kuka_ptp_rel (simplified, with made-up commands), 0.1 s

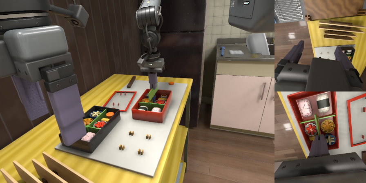R joints 100 26 -124 120 -59 -6 -82, 364 -127 970, 0 0 -100, 99 -15 0, 3. L joints 142 64 -144 112 -78 17 -166, 419 420 1151, 0 0 -100, 90 -43 0, 94. Torso joints 684. Base. Camera 244 593 1279, 24 -88 -41, -97 -23 -8

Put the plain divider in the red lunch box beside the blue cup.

R: PTP_REL {A1 0.15, A2 1.21, A3 -0.49, A4 0.62, A5 0.18, A6 -0.41, A7 -1.10}
R: GRIP(4.3)
L: PTP_REL {A1 -0.03, A2 0.00, A3 0.01, A4 0.05, A5 0.04, A6 0.00, A7 0.06}
